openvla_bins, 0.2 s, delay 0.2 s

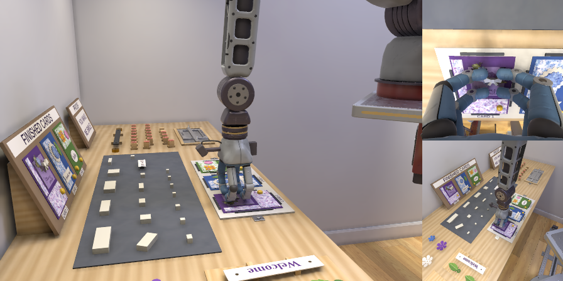R 55 136 873, 1 97 24, -24 -23 94, 13, tips 18 -15 131, 18 14 130, -18 14 130, -18 -14 130. Base. Camera 351, 0 -97 -24

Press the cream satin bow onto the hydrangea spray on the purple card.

128 130 129 128 128 128 26 128 128 128 128 128 128 128 128 128 128 128 128 128 128 128
